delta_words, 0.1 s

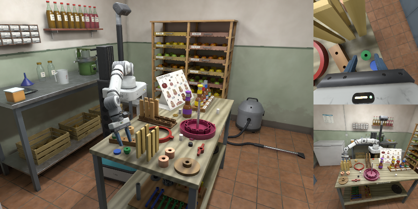R -170 576 951, 31 91 -27, -66 0 -75, 52. Base. Camera 647, 0 35 93, 100 0 0

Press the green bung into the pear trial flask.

R right 0 tipaway 0 B500500500
